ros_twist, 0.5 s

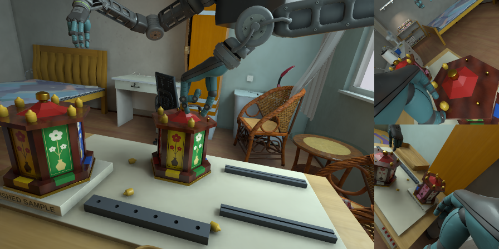R 571 -339 1146, 0 0 -100, 50 87 0, 63, tips 15 8 124, 23 86 125, 6 86 126, -10 40 66. L 416 205 1009, 0 0 -100, -58 82 0, 15, tips 15 -26 124, 15 -69 125, 7 -44 74, -10 -40 66. Base. Camera 727 579 1143, -57 -75 -34, -81 58 8

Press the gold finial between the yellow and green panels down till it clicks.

right_twist: {linear: {x: 0.000, y: 0.000, z: 0.000}, angular: {x: 0.00, y: 0.00, z: 0.00}}
right_gripper: {position: 0.063}
right_thumb: {thumb_x: 0.000, thumb_y: 0.000, thumb_z: 0.000}
right_index: {index_x: 0.000, index_y: 0.000, index_z: 0.000}
right_middle: {middle_x: 0.000, middle_y: 0.000, middle_z: 0.000}
right_ring: {ring_x: 0.000, ring_y: 0.000, ring_z: 0.000}
left_twist: {linear: {x: 0.006, y: -0.010, z: -0.043}, angular: {x: 0.00, y: 0.00, z: 0.00}}
left_gripper: {position: 0.015}
left_thumb: {thumb_x: 0.000, thumb_y: 0.000, thumb_z: 0.000}
left_index: {index_x: 0.000, index_y: 0.000, index_z: 0.000}
left_middle: {middle_x: 0.000, middle_y: 0.000, middle_z: 0.000}
left_ring: {ring_x: 0.000, ring_y: 0.000, ring_z: 0.000}
cmd_vel: {linear: {x: 0.000, y: 0.000}, angular: {z: 0.000}}
